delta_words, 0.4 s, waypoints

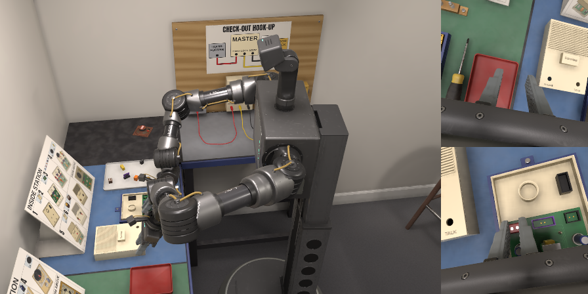R -306 1343 1253, -54 83 -8, -13 0 99, 15. L -275 1227 967, -47 88 -6, -13 0 99, 36. Base. Camera 1382, 0 63 78, 100 0 0

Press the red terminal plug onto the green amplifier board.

R up 3 away 1 tipright 1 close 15 L left 3 down 1 tipaway 0 B500500500
